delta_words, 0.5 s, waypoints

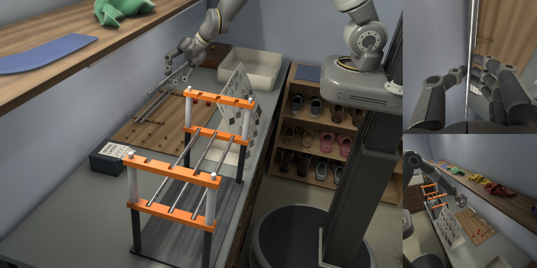R -87 544 1269, -58 81 14, 76 59 -27, 6, tips 0 -17 175, 30 13 177, 0 13 177, -30 12 177. Base. Camera 820, 3 54 84, 100 -5 0

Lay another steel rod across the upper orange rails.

R right 14 up 101 near 168 cw 1 tipleft 6 close 6t500508497i500496499m500494498r500495498 B500500500
